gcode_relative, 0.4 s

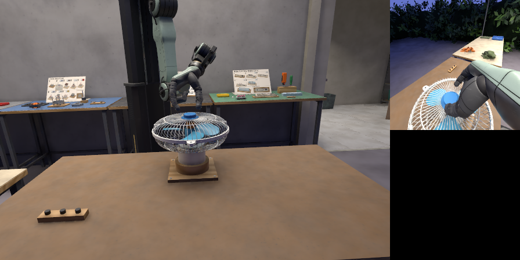R 472 -214 243, 53 -27 -81, -43 -90 2, 36, tips 19 17 149, 19 93 150, 8 52 89, -14 48 80. Base. Camera 1068 -725 390, -71 64 -29, 68 73 -4

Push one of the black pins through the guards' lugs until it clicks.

G91 G1 X-10.5 Y-60.7 Z11.8 A2.8 B6.4 C10.1 S35.4
